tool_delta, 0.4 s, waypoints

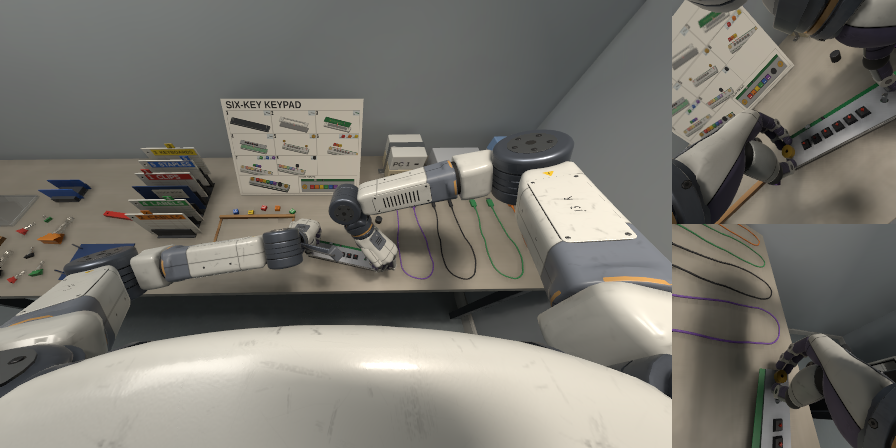R 118 589 251, 1 100 0, 82 -1 -57, 21, tips 15 29 124, 24 65 125, 6 65 125, -10 40 66, -21 39 60. L -68 590 292, 0 100 0, -19 0 -98, 22, tips 15 -28 125, 24 -65 125, 6 -65 125, -10 -40 66, -21 -39 60. Base. Head 0 58. Camera 628, 0 85 53, 100 0 0

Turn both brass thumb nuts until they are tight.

R500500500501499502490t500505500i500496500m500494500l500500500 L501500501500500502488t500493500i500504500m500506500r500500500l500500500 B500500500 E500500
